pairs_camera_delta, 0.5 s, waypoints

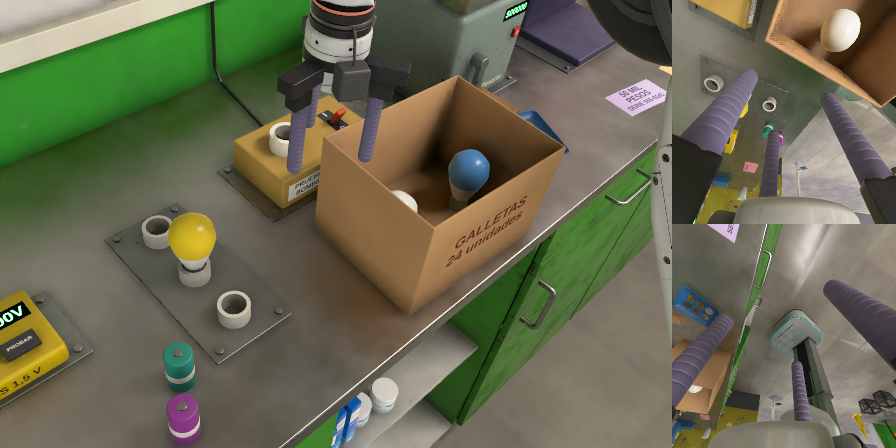R 660 -279 976, -9 69 72, 91 -24 34, 116. L -15 -93 780, -12 70 71, 98 20 -2, 84. Camera 1595, 10 -68 -72

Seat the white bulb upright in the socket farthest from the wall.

R: position x=+1 y=+0 z=+1 rotation rx=+0.1 ry=+0.0 rz=+0.0 | L: position x=+100 y=-2 z=+38 rotation rx=-2.3 ry=+7.2 rz=+7.8
